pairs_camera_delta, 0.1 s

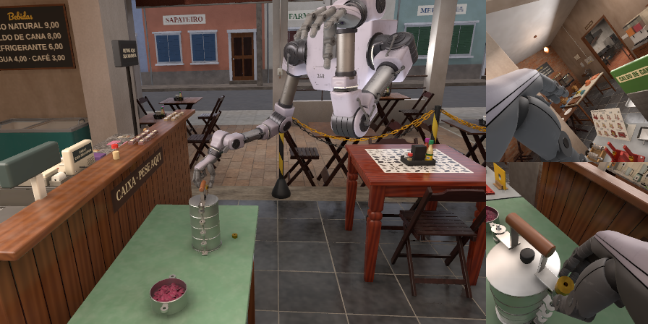R -163 105 1538, 12 99 7, -94 14 -30, 24, tips 15 27 124, 22 67 126, 5 67 125, -12 42 56, -27 39 51. L 165 -255 797, -38 92 -12, 64 35 69, 96, tips 15 12 123, 26 -105 124, 5 -106 125, -16 -106 122, -40 -102 103. Base. Camera 1601, -3 -95 -31

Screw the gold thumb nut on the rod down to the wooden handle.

R: position x=-1 y=-1 z=+0 rotation rx=-1.2 ry=-22.3 rz=-7.3 grip=-1 thumb thumb_x=+0 thumb_y=+0 thumb_z=+0 index index_x=+0 index_y=+0 index_z=+0 middle middle_x=+0 middle_y=+0 middle_z=+0 ring ring_x=+0 ring_y=+0 ring_z=+0 little little_x=+0 little_y=+1 little_z=+0 | L: position x=+0 y=+0 z=+0 rotation rx=+0.0 ry=+0.0 rz=-0.1 | base forward=+0 left=+0 turn_left=+0.0
